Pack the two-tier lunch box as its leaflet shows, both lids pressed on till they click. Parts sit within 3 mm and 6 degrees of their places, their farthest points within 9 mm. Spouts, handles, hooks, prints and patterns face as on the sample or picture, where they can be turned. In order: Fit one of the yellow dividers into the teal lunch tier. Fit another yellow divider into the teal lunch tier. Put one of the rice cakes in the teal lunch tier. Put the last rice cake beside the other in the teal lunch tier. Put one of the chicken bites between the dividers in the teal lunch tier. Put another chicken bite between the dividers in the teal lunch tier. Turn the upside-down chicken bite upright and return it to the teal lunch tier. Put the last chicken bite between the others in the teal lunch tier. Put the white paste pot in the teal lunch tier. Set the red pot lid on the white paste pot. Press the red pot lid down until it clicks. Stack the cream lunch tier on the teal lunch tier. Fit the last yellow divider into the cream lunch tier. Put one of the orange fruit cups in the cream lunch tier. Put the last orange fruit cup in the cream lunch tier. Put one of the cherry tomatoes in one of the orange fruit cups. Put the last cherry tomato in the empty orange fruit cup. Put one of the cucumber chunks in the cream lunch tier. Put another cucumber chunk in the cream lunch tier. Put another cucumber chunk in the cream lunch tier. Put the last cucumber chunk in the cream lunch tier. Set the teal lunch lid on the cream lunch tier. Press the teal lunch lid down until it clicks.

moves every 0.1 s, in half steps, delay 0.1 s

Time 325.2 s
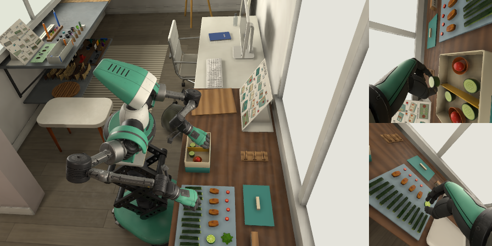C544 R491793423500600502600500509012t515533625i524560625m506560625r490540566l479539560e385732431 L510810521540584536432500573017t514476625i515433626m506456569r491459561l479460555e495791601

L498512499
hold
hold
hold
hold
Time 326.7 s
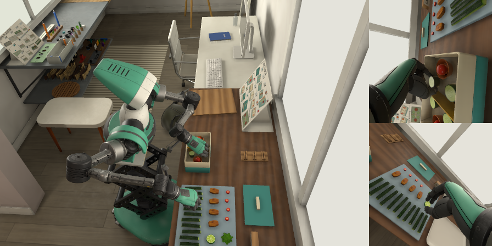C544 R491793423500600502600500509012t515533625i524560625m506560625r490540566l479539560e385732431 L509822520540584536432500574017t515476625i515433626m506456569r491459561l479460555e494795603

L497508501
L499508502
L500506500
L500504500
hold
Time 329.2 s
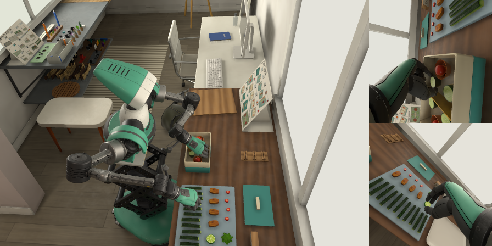C544 R491793423500600502600500509012t515533625i524560625m506560625r490540566l479539560e385732431 L507821519540584536432501574022t515479624i515428625m507457574r490460566l479461560e494795601

L498442499e516460486
L500444500e518448490
L500464500e512462496
L500486500
L499498502
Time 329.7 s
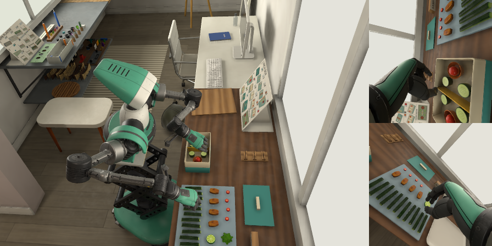C544 R491793423500600502600500509012t515533625i524560625m506560625r490540566l479539560e385732431 L507809519540584536432500574022t515479624i515428625m507457574r490460566l479461559e497787599

hold
Li500499500
L500500500t515493501i500492501m499500502r500500502
Lt540475493i500464496m498488532r500500517l500501506
Lt551455478i507444484m496445551r497473548l496493529
Lt536441462i510445474m498400528r492422546l487460544
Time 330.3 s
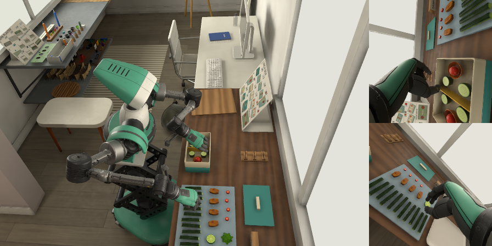C544 R491793423500600502600500509012t515533625i524560625m506560625r490540566l479539560e385732431 L507809519540584536432500574022t544465622i515404625m505453596r490461577l479462564e497787599

Lt502439455i509466477m500404493r493403514l478425523
Lt491461469i506486487r496425483l485425494
Lt488483488i503497497m501489492r500475488l496458483
Lt496500502i498507508m500506505r501496497l501491493
Lt495513510i491538525m499547521r501521512l501506505
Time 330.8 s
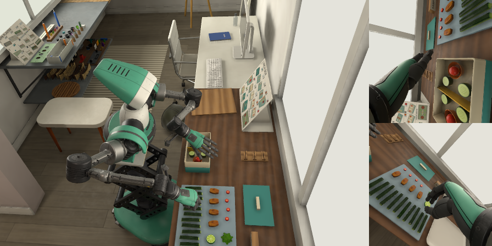C544 R491793423500600502600500509012t515533625i524560625m506560625r490540566l479539560e385732431 L507809519540584536432500574030t562399574i526359599m504349605r482361603l459382590e497787599

Lt488527513i491569528m500589501r504570509l506540515
Lt478539508i495579515m502591463r506592475l515572495
Lt468544496i499551501m503555453r506569451l516568467
Lt475532493i501523497r503526455l505537461
Lt485517494i500507498l505508473
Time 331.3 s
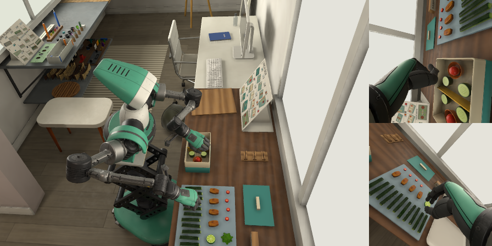C544 R491793423500600502600500509012t515533625i524560625m506560625r490540566l479539560e385732431 L507809519540584536432500574000t537438587i516442627m506454587r489457587l472453587e497787599

Lt495503497i500503499m500501494r500500494
L500498500499498502500t498502499i500505499m500500495l501500496
L498494499493498507500e502492508
L497490498485498516500e503486518
L497494498480498520500e498498525
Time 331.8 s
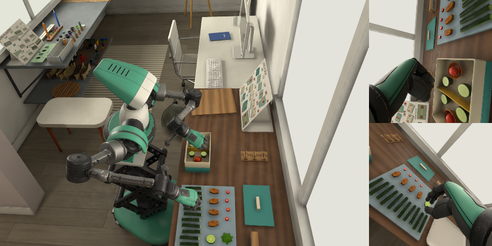C544 R491793423500600502600500509012t515533625i524560625m506560625r490540566l479539560e385732431 L507809519538586535432500573000t522455581i517452625m506457574r490460567l478462560e497786599

L495502497476498523500
L495506497475498524500
L496506495475498524500
L496506495476498523500
L495508497478498524500
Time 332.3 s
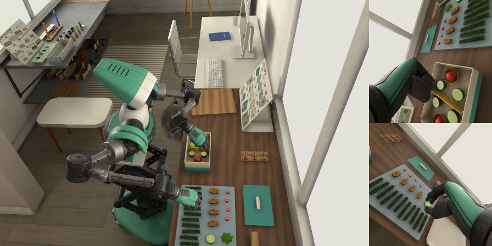C544 R491793423500600502600500509012t515533625i524560625m506560625r490540566l479539560e385732431 L505809517518597516430501572000t522456581i517453624m506457574r490460566l478462560e495790606

L495512497480498520500
L497516498482498517500
L498512499489498510500
L499506502
hold
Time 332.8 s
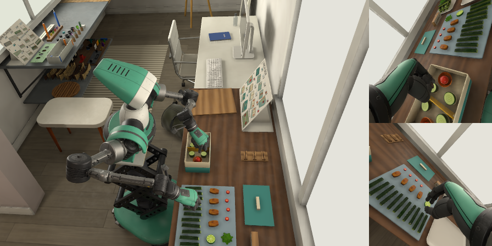C544 R491793423500600502600500509012t515533625i524560625m506560625r490540566l479539560e385732431 L504812516502600500429501570000t522456581i517453624m506457574r490460566l478462560e491797612

L498500499
L500500500
L501512498499500502500
L501524498
L500528500
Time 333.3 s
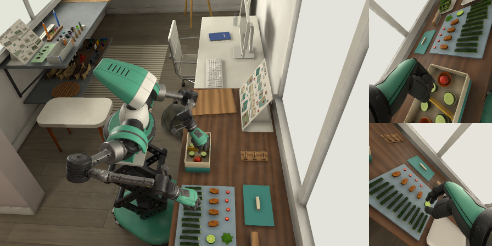C544 R491793423500600502600500509012t515533625i524560625m506560625r490540566l479539560e385732431 L504814515501600500429501570000t522456581i517453624m506457574r490460566l478462560e490799613

L500524500
L500520500
L500516500
L498508499
L497502498
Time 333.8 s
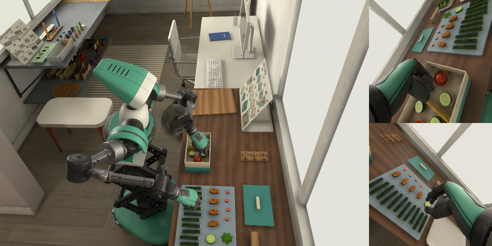C544 R491793423500600502600500509012t515533625i524560625m506560625r490540566l479539560e385732431 L504820515501600500429501570000t522456581i517453624m506457574r490460566l478462560e489801614

L495498497
hold
L498490499
L500480500
L500470500
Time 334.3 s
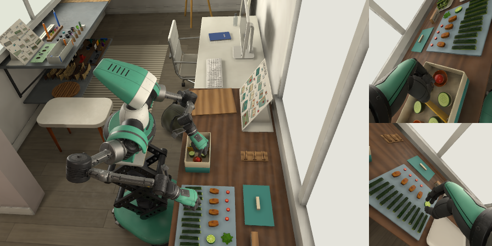C544 R491793423500600502600500509012t515533625i524560625m506560625r490540566l479539560e385732431 L503819515501600500429501570000t522456581i517453624m506457574r490460566l478462560e489801613

L498468499
L498478499
hold
hold
hold
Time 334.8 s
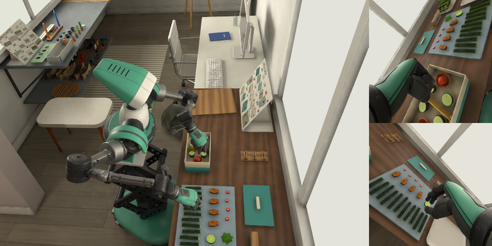C544 R491793423500600502600500509012t515533625i524560625m506560625r490540566l479539560e385732431 L503814515501600500429501570000t522456581i517453624m506457574r490460566l478462560e491798611

L503516502
L504530505e494506513
L504532505
L502522501
L498512499
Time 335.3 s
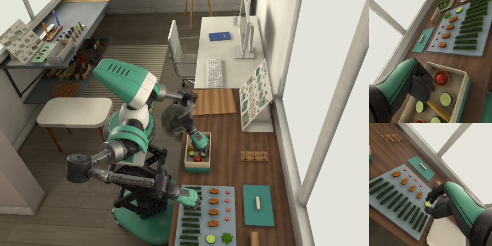C544 R491793423500600502600500509012t515533625i524560625m506560625r490540566l479539560e385732431 L504819515501600500429501570000t522456581i517453624m506457574r490460566l478462560e490800614

L496504495
L494498494
L496498495
hold
hold
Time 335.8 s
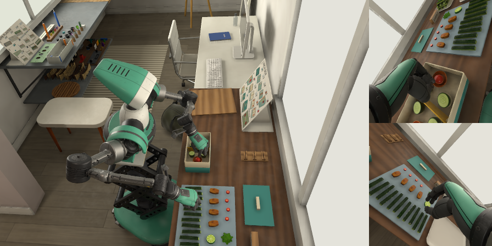C544 R491793423500600502600500509012t515533625i524560625m506560625r490540566l479539560e385732431 L503820514501600500429501570000t522456581i517453624m506457574r490460566l478462560e490800613

L500490500
L499480502
L499470502
L500468500
L498478499
